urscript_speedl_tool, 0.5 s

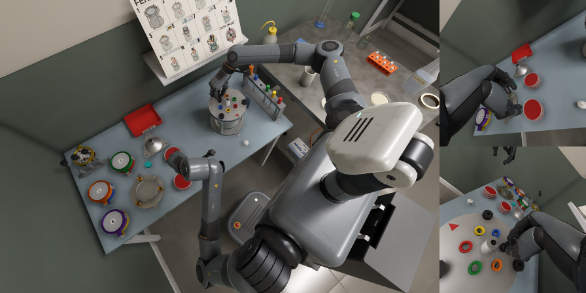R -18 834 642, -3 100 -1, -82 -3 -58, 9, tips 17 33 123, 25 61 125, 6 56 124, -14 43 56. L -166 799 263, -1 100 -1, 79 1 -61, 37, tips 17 -20 124, 26 -73 125, 6 -73 125, -13 -40 66. Base. Camera 1043, -2 92 40, 100 2 0

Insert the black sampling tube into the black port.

speedl(in_tool([0.000, -0.001, 0.016, 0.00, 0.00, 0.00]), a=5) # right
rq_move(255) # right
set_thumb([0.002, -0.001, -0.001]) # right
set_index([0.000, 0.000, 0.000]) # right
set_middle([0.000, 0.002, 0.000]) # right
set_ring([0.000, 0.000, 0.000]) # right
speedl(in_tool([0.000, 0.000, 0.000, 0.00, 0.00, 0.00]), a=5) # left
rq_move(157) # left
set_thumb([0.000, 0.000, 0.000]) # left
set_index([0.000, 0.000, 0.000]) # left
set_middle([0.000, 0.000, 0.000]) # left
set_ring([0.000, 0.000, 0.000]) # left
set_base([0.000, 0.000, 0.000])
